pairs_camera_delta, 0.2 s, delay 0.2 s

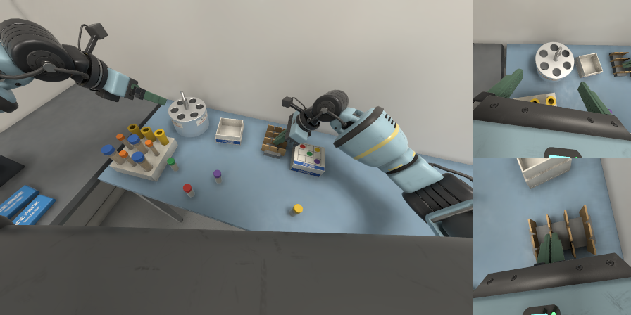R 151 -63 585, -46 36 81, 31 -80 52, 2. L -262 -187 462, 35 -4 94, 84 45 -30, 110. Base. Head 1 57. Camera 497, 0 -55 -84

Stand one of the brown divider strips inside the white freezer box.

R: position x=-1 y=-12 z=-17 rotation rx=-0.1 ry=+0.1 rz=+0.0 grip=-1 | base forward=+0 left=+0 turn_left=+0.0
